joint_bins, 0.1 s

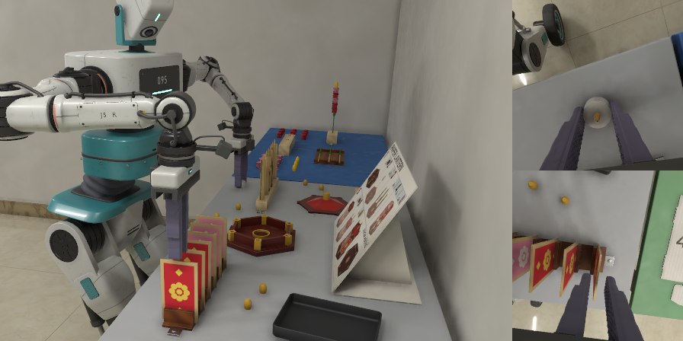R joints 91 72 -87 92 90 -94 9, 451 -449 161, 0 0 -100, 18 -98 0, 20. L joints 78 101 -109 137 68 -67 40, 230 388 22, 0 0 -100, 0 100 0, 36. Torso joints 314. Base. Camera 869 -1168 559, -33 90 -28, 93 36 3

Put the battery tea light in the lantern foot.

128 128 128 128 128 128 128 40 129 129 130 129 130 126 127 63 128 128 128 128
